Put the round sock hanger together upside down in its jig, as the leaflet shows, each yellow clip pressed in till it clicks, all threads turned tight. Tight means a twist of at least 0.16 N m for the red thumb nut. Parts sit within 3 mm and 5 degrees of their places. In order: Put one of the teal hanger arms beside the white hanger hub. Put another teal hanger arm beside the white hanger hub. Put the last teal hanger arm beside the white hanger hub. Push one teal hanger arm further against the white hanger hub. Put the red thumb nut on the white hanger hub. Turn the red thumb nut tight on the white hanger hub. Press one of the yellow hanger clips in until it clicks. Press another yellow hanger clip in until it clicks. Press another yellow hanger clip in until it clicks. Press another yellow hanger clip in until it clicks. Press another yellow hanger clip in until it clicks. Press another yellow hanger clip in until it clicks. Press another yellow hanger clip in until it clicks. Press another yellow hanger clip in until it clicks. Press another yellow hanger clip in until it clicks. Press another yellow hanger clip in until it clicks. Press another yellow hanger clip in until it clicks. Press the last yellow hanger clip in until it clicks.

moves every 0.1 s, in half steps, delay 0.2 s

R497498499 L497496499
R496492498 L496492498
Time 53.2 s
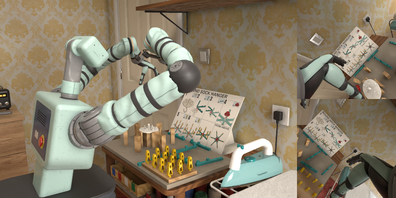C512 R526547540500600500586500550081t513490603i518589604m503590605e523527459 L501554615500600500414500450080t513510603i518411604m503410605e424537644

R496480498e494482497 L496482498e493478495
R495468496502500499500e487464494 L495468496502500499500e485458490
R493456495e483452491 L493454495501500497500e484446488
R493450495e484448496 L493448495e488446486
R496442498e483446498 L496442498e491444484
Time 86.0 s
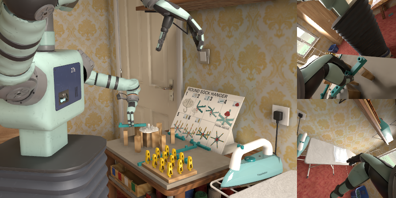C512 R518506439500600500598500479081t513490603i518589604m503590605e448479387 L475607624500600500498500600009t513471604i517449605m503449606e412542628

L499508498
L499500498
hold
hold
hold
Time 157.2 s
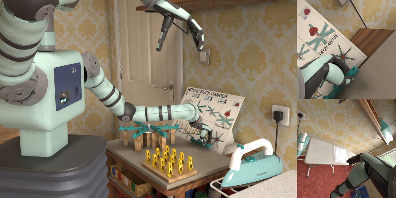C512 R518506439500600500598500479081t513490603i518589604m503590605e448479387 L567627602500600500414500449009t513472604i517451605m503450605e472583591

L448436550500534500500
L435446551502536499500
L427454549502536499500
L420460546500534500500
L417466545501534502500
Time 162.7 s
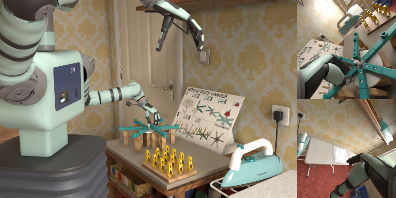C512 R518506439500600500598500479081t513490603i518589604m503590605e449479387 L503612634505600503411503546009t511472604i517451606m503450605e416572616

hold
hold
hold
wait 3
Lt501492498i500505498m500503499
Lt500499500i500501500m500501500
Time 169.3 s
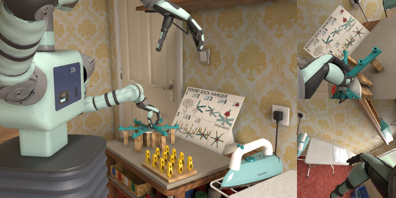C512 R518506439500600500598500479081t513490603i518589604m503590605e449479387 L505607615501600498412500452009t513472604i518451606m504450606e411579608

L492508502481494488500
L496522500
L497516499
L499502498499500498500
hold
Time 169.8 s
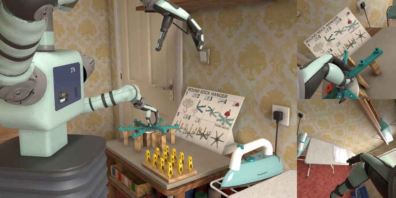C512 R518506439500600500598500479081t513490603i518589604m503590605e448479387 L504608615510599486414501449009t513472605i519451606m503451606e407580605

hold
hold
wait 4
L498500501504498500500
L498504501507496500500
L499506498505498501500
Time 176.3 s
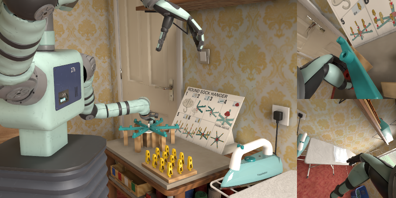C512 R518506439500600500598500479081t513490603i518589604m503590605e449479387 L502631658500600500466500406029t513483605i518442606m503441606e425584606

L499412489500488500500t501483496i500507498m500506499e507496508
L496412468500488500500t501483496i499509498m500506498
L494416448500488500500t501483496i499510497m501507497
L494426432500486500500t501484496
L493438423499486503500
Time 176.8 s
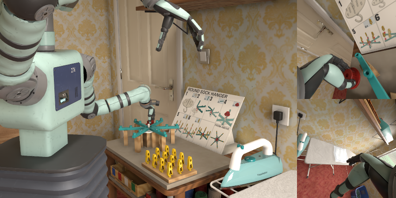C512 R518506439500600500598500479081t513490603i518589604m503590605e449479388 L502612656500600500474500403027t513481604i518443605m503441606e427583607

L494448416499486503500m500507498
L493462412498486501500
L493488414499486503500e540538424
L493510423499488503500
L495524455
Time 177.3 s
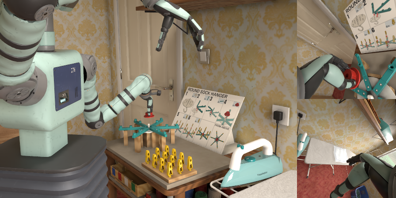C512 R518506439500600500598500479081t513490603i518589604m503590605e449479388 L500597635501600500486500401026t513481604i518443605m503442605e437594593

L497530483498496501500
L498520497t500486497i500507498m501506498
Lt500489498i500505499m501505499
hold
hold
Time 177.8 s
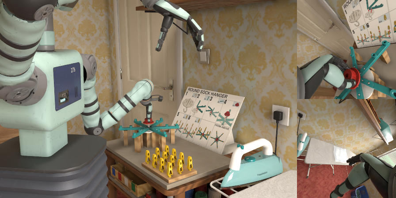C512 R518506439500600500598500479081t513490603i518589604m503590605e448479387 L499602624500600500493500400026t513481604i518443605m503442605e436597584

Lm500506498
hold
hold
hold
hold
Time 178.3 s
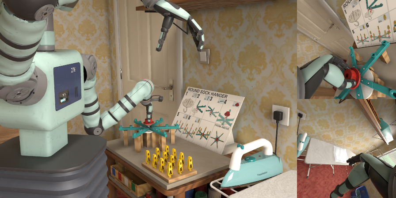C512 R518506439500600500598500479081t513490603i518589604m503590605e448479387 L499603624500600500493500400027t513482604i518443605m503441606e436597584

hold
L498500501
L499504503
L498508501
L497510499
L497510499
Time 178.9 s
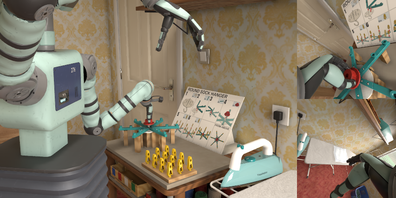C512 R518506439500600500598500479081t513490603i518589604m503590605e448479387 L499604625500600500493500400027t513482604i518443605m503441606e436597585

L497508499500504500500
L500504500502516499500e469488530
L498498501502534499500
L496496498499566498500t500487497i499507498
L496498498497594499500t500485496i499508498
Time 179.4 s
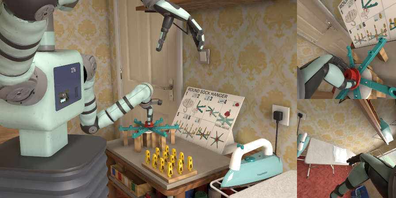C512 R518506439500600500598500479081t513490603i518589604m503590605e448479387 L499606625500600501484501401027t513482604i518443605m503442606e431596588

L496498498498604501500t499483496i500509498m500507498
L495498499499606498500
L495498499499608498500
L495498499499608498500i499509497m501507498e464422546
L496498500497608499500e490434543
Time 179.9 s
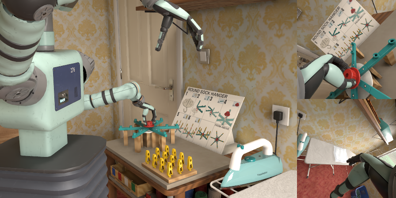C512 R518506439500600500598500479081t513490603i518589604m503590605e448479387 L499607624499600500413499451026t514481604i518443605m503442606e408576609

L495498503497606499500
L495498503499606498500e538470534
L497498502499606498500
L497498502497608499500
L498496504498608501500
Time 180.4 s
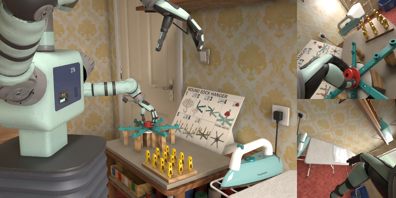C512 R518506439500600500598500479081t513490603i518589604m503590605e449479387 L498607624499600501413499548026t513481604i518443605m503441606e407560620

L499498503500608500500
L499498503500608500500e592482516
L499496503500608500500
L501496502500606500500
L501496502500606500500t498485496
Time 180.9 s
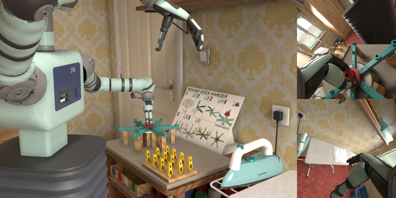C512 R518506439500600500598500479081t513490603i518589604m503590605e449479387 L497607625500600500496500600026t514481604i518443605m503441606e429555627

L501496502500608500500
L503496501502608499500e560466500
L503496501502608499500e552452502
L502496499501608502500e542450501
L502496499501608502500e528462500
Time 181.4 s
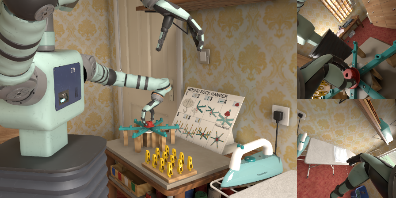C512 R518506439500600500598500479081t513490603i518589604m503590605e449479388 L498607625501600500583500556026t513481604i518443605m503441606e448547628

L502496499500608500500e510478501
L499496498499606498500e493490504
L499498498500608500500
L500496496500600500500
L500496496500562500500
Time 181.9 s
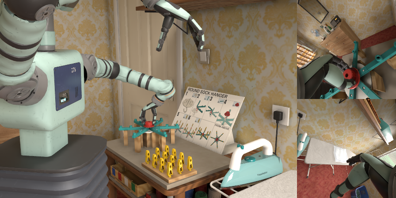C512 R518506439500600500598500479081t513490603i518589604m503590605e448479387 L499607626500600499591500459026t513481604i518443605m503441606e453539628

hold
hold
hold
L496496498502496499500t499492498i500504499m500504498
L496496498502492499500t500501500i500501500m500501500
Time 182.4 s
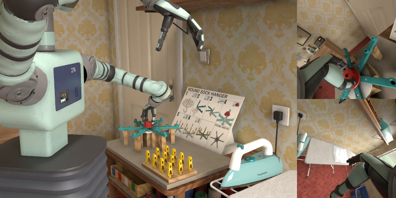C512 R518506439500600500598500479081t513490603i518589604m503590605e448479387 L499607626499600500570500428026t513481604i518443605m503441606e449542629

L497496499500488500500i500499500m500499500
L497496499500484500500t500501500i500498500m500498500
L497496499500470500500t500501500i500497500m500498500
L497498499499450498500t500502500i500497500m500497500
L496498500499426498500t500507500i500492500m500492500
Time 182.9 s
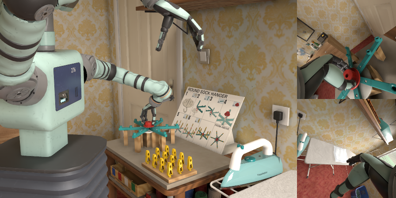C512 R518506439500600500598500479081t513490603i518589604m503590605e448479387 L499607626499600500578500437030t512484604i518441605m503439606e450541629

L495496499500406500500t500506500m500494500
L495494499500398500500t500503500e517490497
L496494498500398500500
L495496499500398500500
L494496497500398500500
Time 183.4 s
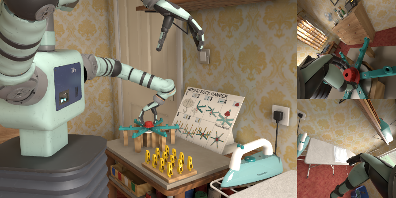C512 R518506439500600500598500479081t513490603i518589604m503590605e448479387 L498607626500600500599500513044t512489604i518433605m503432606e455536628

L495496496499400498500
L496496498499400498500e458484510
L498496497499398498500e442502512
L497498495499398498500e421528511
L495498496500398500500e404540505
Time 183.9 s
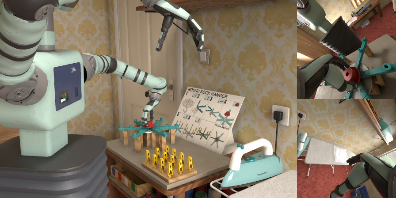C512 R518506439500600500598500479081t513490603i518589604m503590605e448479387 L498607625500600500544500590044t512489604i518433605m503432606e449532630

L495496499500398500500
L496496498501398497500
L498496497501398497500e411500493
L498496497502400499500e421496490
L498496497502400499500e434488489
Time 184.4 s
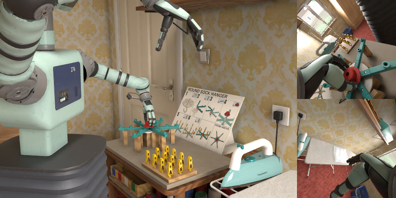C512 R518506439500600500598500479081t513490603i518589604m503590605e448479387 L498607625499600500449499586044t512489604i518433605m503432606e426536632

L499496498503404498500e446486490
Re503506501 L500498496501410497500e453514486
L500496493501412497500e450568473
L501494495503406498500e461598465
L503494501503400498500
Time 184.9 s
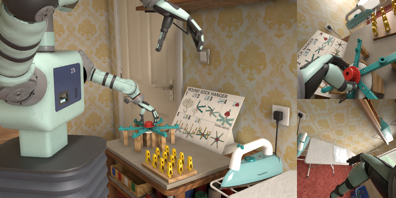C512 R518506439500600500598500479081t513490603i518589604m503590605e449480387 L498607624498600499401498511044t512489604i518433605m503432606e409535629

L504492502503398498500
L503494501504398500500e538588474
L503494501505396501500
L501494502505396501500
L501492502505398501500
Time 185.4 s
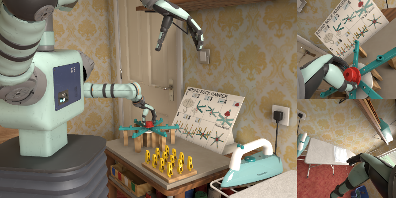C512 R518506439500600500598500479081t513490603i518589604m503590605e449480387 L499607624500600498435498424044t512489604i518433605m503432606e408560621

L500492500505426501500
L501492497504468502500
hold
L496494500503500501500
hold
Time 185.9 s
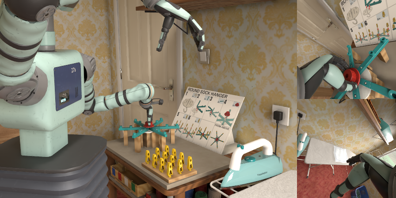C512 R518506439500600500598500479081t513490603i518589604m503590605e449480387 L500607625500600499493499400044t512489604i518433605m503432606e425579611

Lt500498500m500501499
Lt500494500i500505500m500506499
hold
Lt500495500i500505500m500505500
Lt500496500i500504500m500505500
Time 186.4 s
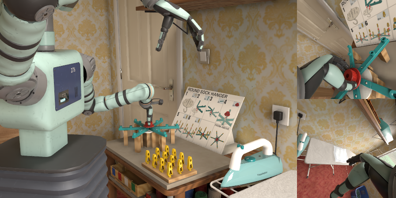C512 R518506439500600500598500479081t513490603i518589604m503590605e449480387 L499606625500600500492500400038t512486604i518435605m503435605e425579611

Lt500501500i500504500m500504500
L497498499i500504500m500505500
Li500504500m500499500
Li500504500
Li500504500
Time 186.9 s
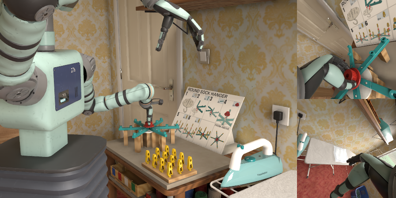C512 R518506439500600500598500479081t513490603i518589604m503590605e449480387 L499606625500600500492500400031t513485605i518442605m503441605e425579611

Lt500496500i499501500m500502500
Lt501491499i499503499m500504499
hold
L497496499500526500500t500492499i500505499m501504500
L496496498500568500500t500491498i500507498m501504499
L496498498500594500500t500489498i500508498m500505499
L494498497499604498500t500488498i500508498
L494496497499604498500t499486497i499509498
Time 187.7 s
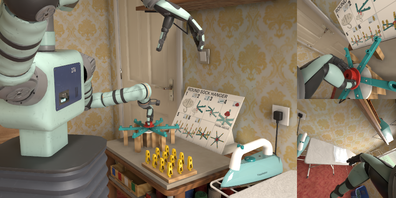C512 R518506439500600500598500479081t513490603i518589604m503590605e449480387 L499607625499600500469500405027t513483605i518443605m504442605e419572616

L496496498499604498500t499485496i499510497m501506498
L496498498497602499500t499484496i499511497
L495498499499600498500e503402530
L494498501499596498500e519418526
L495498503500590500500e523478512
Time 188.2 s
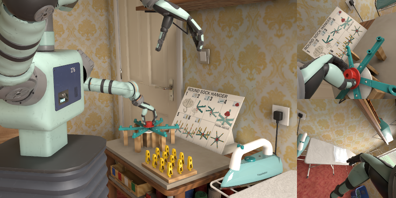C512 R518506439500600500598500479081t513490603i518589604m503590605e449480387 L499607624499600500404499472026t513482604i518444605m503442605e405547625

L496498505500588500500
L497498502499596498500
L497498502499602498500
L498498504497602499500
L498498504498604501500t498485496
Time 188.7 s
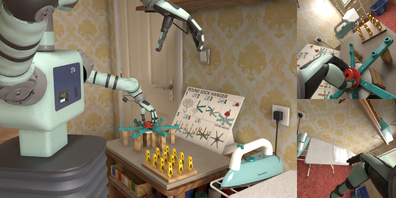C512 R518506439500600500598500479081t513490603i518589604m503590605e449480387 L498607624499600501418499557026t514482604i518444605m504442605e412542628

L499498503500602500500
L499498503500602500500
L499496503501602502500
L501496502501604502500
L501498502502604499500
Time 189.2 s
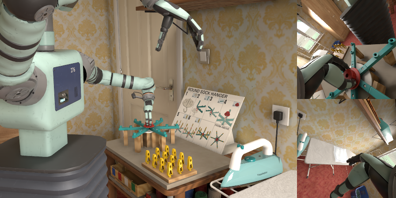C512 R518506439500600500598500479081t513490603i518589604m503590605e449480387 L497607625501600499501501600026t513482604i518444605m504442605e433545630

L503496501502602499500
L501496502501602502500
L503498501500602500500e538486494
L503498501502602499500e527474498
L502496499502604499500e516478500
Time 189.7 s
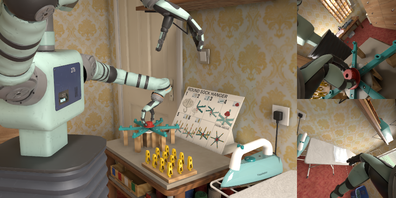C512 R518506439500600500598500479081t513490603i518589604m503590605e449480387 L498607625500600500583500555026t513482604i518444605m504442605e450544628

L502498499500604500500e505486501
L501498497500602500500
L500498496500602500500
L500498496500590500500e463538500
L498496497500550500500
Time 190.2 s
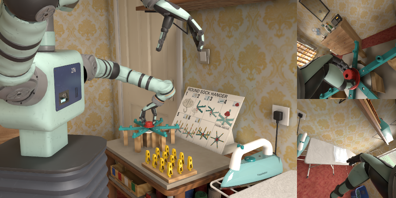C512 R518506439500600500598500479081t513490603i518589604m503590605e449480387 L499607626500600500593500462026t512482604i518444605m504442605e453539629

hold
L499498498500502500500
hold
hold
L496498498500496500500t500490498i500506498m500504499
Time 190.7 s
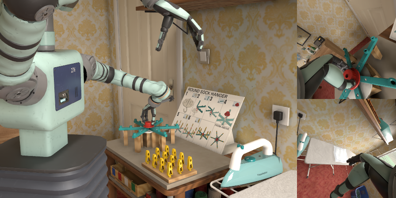C512 R518506439500600500598500479081t513490603i518589604m503590605e449480387 L499607626500600500569500428026t512482604i518444605m504442605e448544629

L496498498500492500500t500498500i500502500m500501500
L496496498500488500500t500501500i500499500m500499500
L496496498500484500500t500501500i500498500m500498500
L497498499500468500500t500501500i500498500m500498500
L497498499500450500500t500502500i500498500m500497500
